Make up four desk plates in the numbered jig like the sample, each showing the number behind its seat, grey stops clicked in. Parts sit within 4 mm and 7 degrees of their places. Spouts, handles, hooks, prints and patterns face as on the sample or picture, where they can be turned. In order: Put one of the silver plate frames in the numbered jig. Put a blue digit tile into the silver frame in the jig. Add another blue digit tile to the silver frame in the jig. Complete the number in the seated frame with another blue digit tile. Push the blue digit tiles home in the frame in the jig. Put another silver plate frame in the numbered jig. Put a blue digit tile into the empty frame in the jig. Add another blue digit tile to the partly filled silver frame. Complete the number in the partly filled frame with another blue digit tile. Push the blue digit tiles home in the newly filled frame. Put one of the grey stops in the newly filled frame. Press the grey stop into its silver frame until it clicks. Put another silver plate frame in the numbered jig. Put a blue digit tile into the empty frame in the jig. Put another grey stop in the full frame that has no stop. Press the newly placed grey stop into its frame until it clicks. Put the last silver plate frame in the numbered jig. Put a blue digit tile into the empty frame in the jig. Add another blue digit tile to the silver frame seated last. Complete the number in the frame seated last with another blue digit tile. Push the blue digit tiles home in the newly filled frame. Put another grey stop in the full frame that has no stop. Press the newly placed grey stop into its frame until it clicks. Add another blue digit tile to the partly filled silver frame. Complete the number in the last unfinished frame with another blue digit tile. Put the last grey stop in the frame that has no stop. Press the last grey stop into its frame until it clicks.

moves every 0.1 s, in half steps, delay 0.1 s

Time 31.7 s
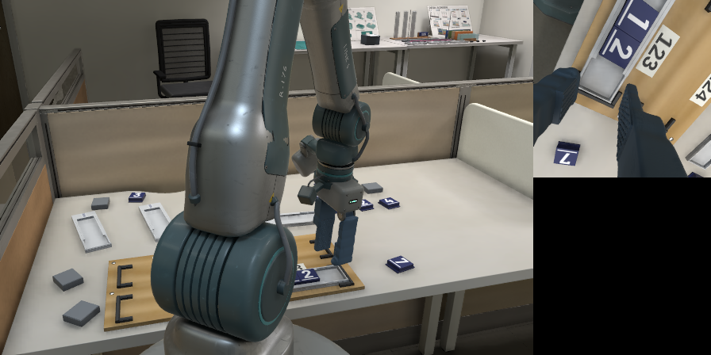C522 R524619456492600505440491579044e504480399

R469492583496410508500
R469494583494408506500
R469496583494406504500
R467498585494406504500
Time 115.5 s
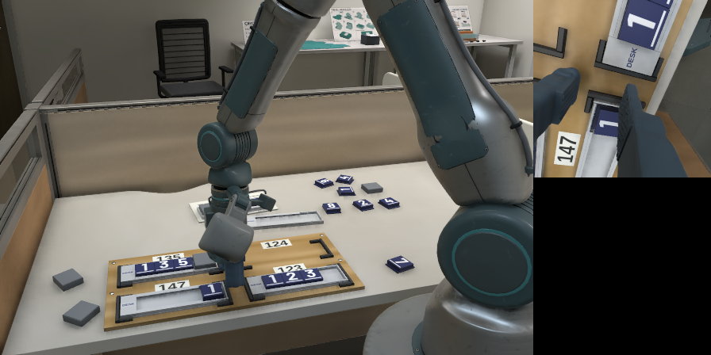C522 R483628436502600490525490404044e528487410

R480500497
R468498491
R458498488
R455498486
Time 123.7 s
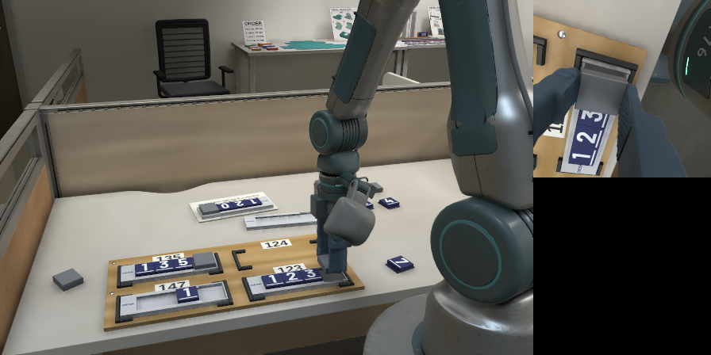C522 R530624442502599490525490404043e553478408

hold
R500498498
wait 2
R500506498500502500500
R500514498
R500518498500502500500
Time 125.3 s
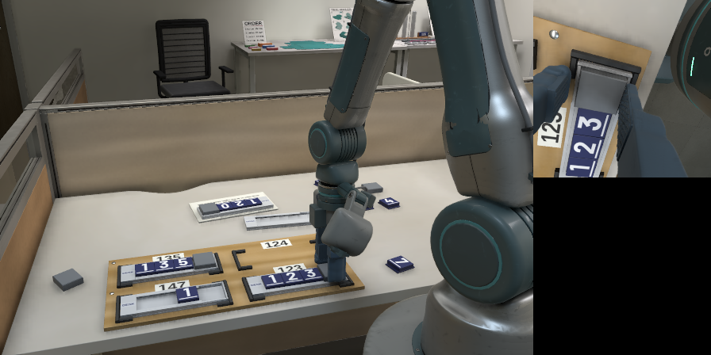C522 R530629441502599490524490403052e550480412

R502472498
R497476520
R490490542
R491504536
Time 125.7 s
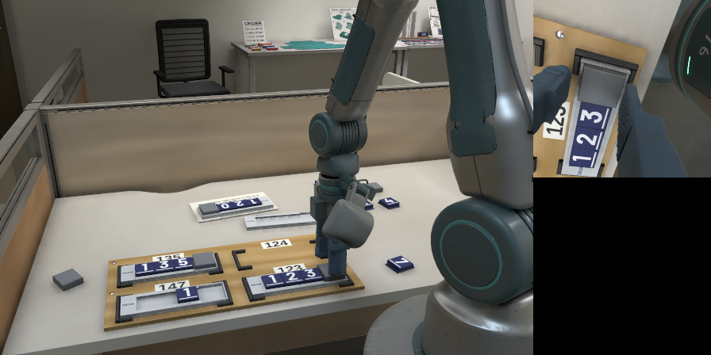C522 R529625444502599490524490403052e552479411

R498512512
R500518498
R500520498
R500522498
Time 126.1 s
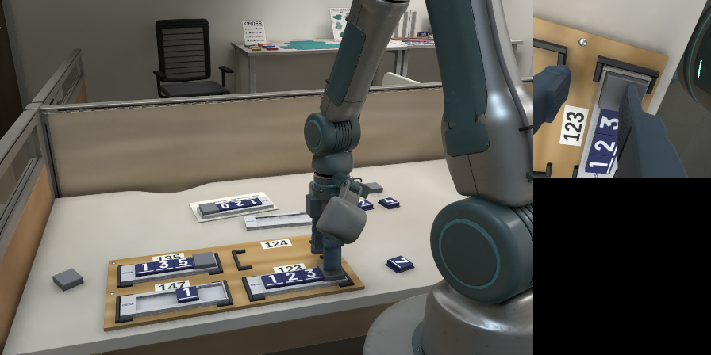C522 R528627447503599490524489403052e550480414

R500528500
R500532500
R500534500
hold
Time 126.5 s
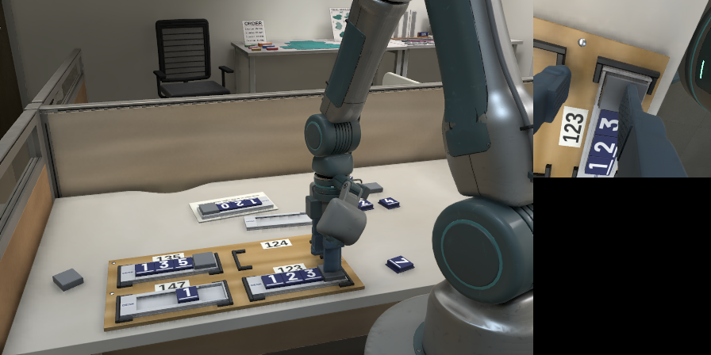C522 R528627447502599490524489403052e550481415

hold
R500512500
R502494498
R505486486
R509486472
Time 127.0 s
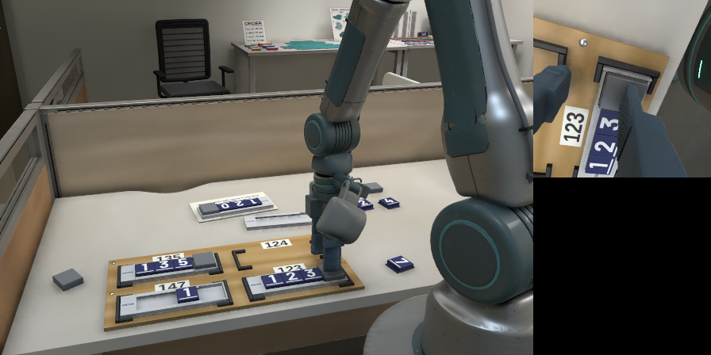C522 R528626447503599489524489404052e551480413

R509492466
R509502470
R505508482
R502512494
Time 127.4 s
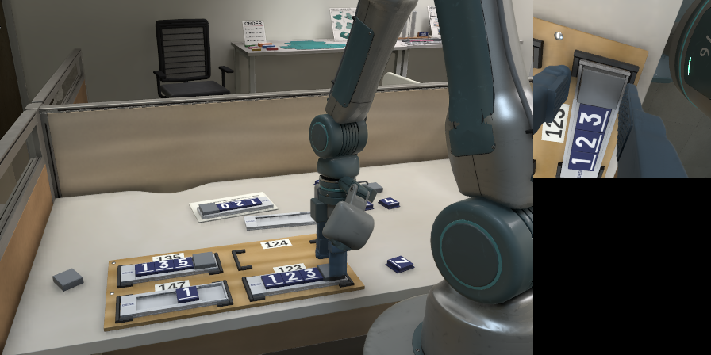C522 R530627441502599490524490403052e552479410

R500510502
R500506504
hold
hold
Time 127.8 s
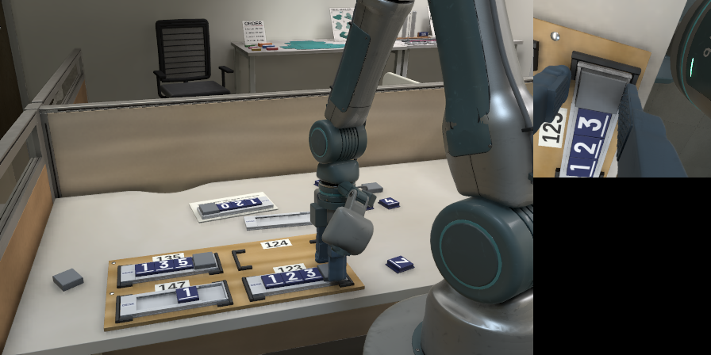C522 R530628442502599490524489403052e551480412

R500498500500500500489
hold
hold
hold
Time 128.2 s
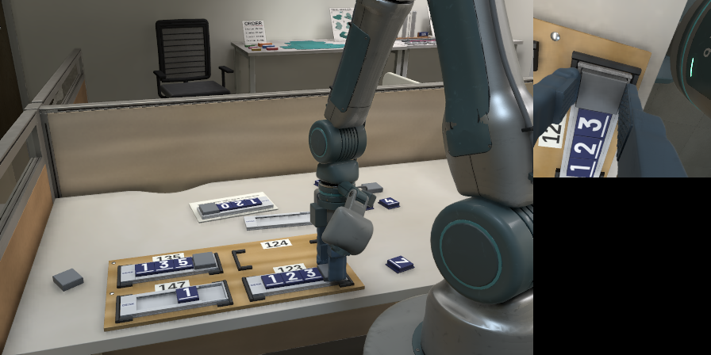C522 R530628442503599490524489403043e551480412

hold
R500494498500500500497
R500492498
hold
hold
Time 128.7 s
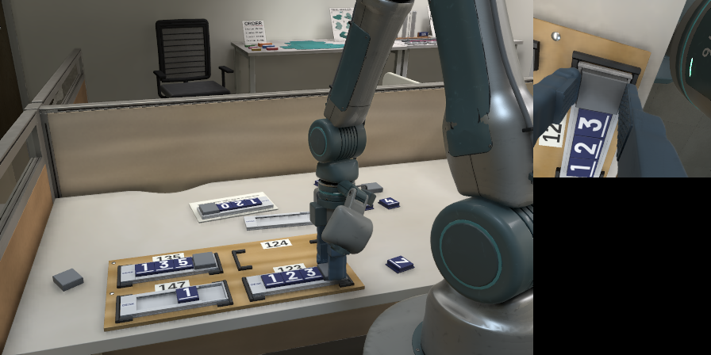C522 R530628442503599490524489403043e551479411

hold
R500500500
R500504498500500502510
hold
hold
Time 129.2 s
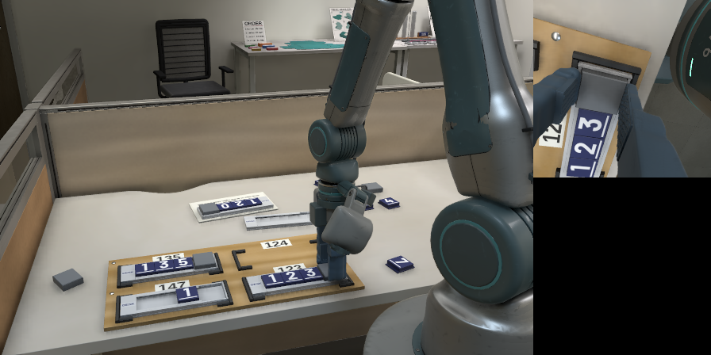C522 R530629442502599489524489403047e551480412

hold
R502496500
R502484500
R500470502502500500509
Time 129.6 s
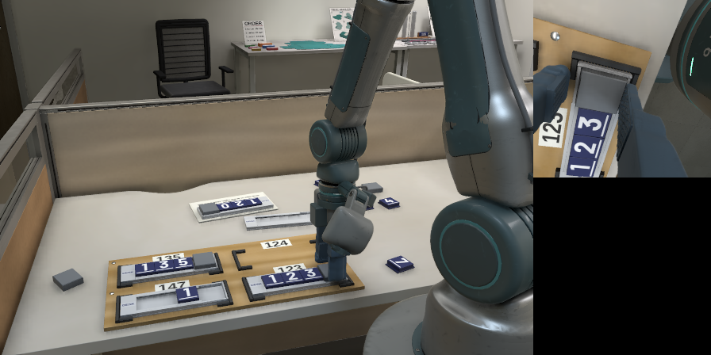C522 R530627442502599489524489404053e551479411

R497460516
R495460534
R492468562498502500500
R489478582498504500500
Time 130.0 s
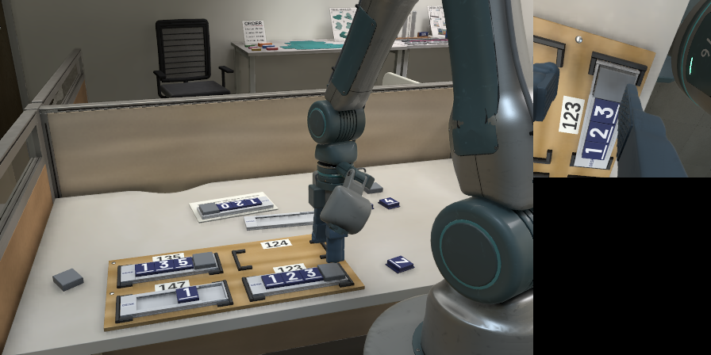C522 R529620449502599490523490403062e554478409

R484488595
R484494601500502500500
R484498605502504500500
R484500605502504500500
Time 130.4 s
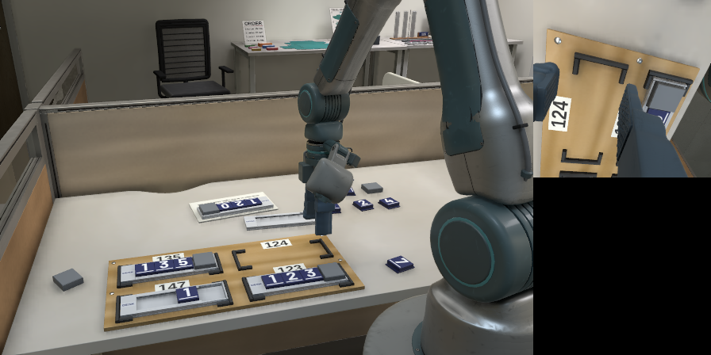C522 R525618472502599489521488403062e551483422

R484504605
R484510603502502500500
R486520594502504500500
R487526578
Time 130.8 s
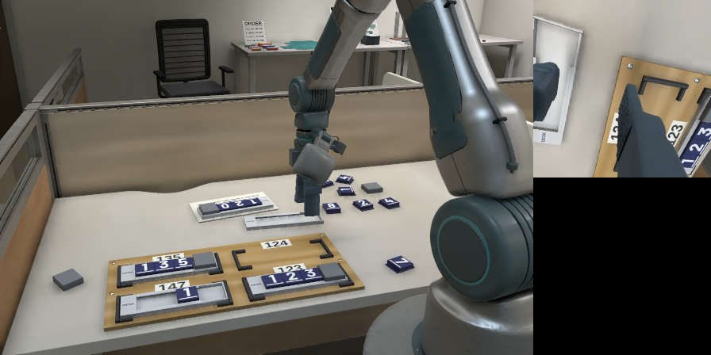C522 R521621494502599488519488402062e547493437

R490528554
R495526534
R499516516
R500504504
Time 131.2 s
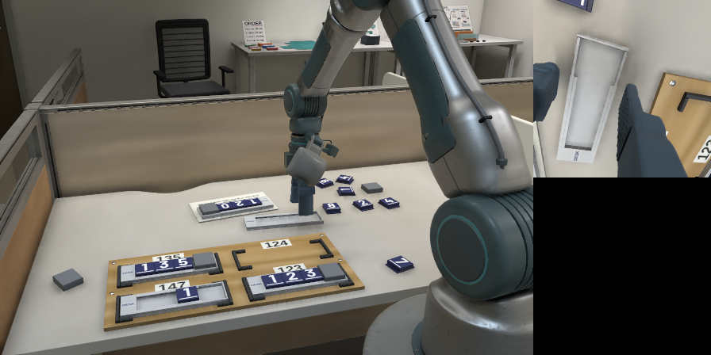C522 R520626503502599488518488402062e545499444

hold
hold
hold
hold
R502508498500502500500
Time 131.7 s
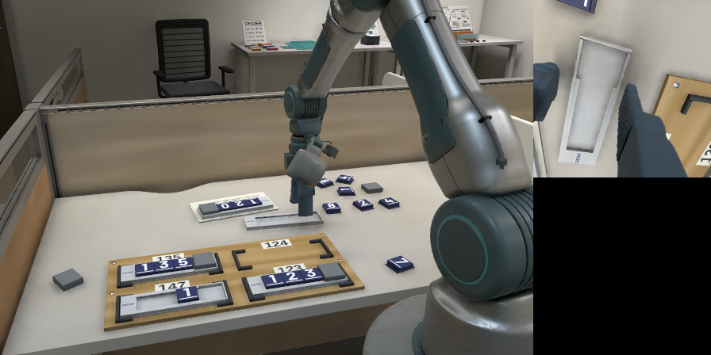C522 R520626503502599489518489402062e545499444

R502520498
R502526498
R502524498
R500514498
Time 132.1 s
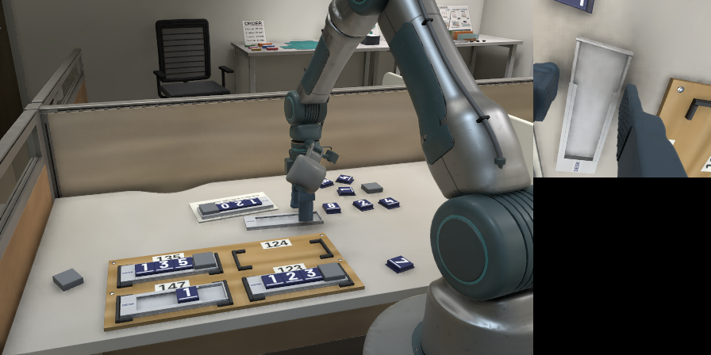C522 R520631503502599489518489402062e544501446

R500504498500500500485
R500500500
hold
R500498500
